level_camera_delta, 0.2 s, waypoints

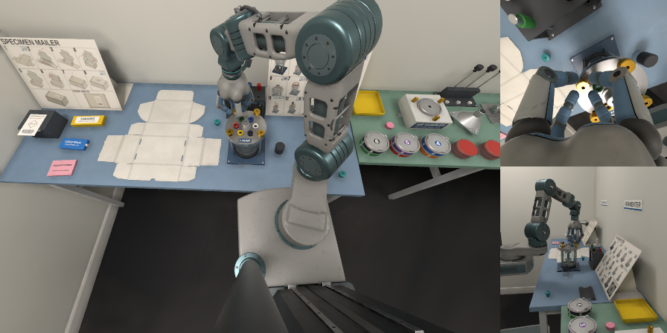R -53 559 482, 0 100 0, 26 0 -97, 32, tips 0 -26 157, 26 0 158, 0 26 157, -26 0 157. Base. Camera 758, 0 92 40, 100 0 0

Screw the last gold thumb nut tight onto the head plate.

R500500500500501500492t500504501i495500500m500495500r504500501 B500500500
